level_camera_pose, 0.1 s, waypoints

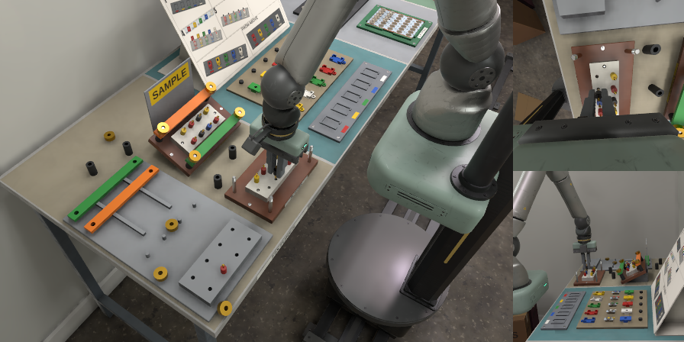R 53 691 583, 0 100 1, -83 0 55, 11. Base. Camera 755, 1 77 64, 100 -2 0
R513673396500600501417500555011 B500500500

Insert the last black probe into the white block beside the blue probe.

R513674396499600500417499556007 B500501500
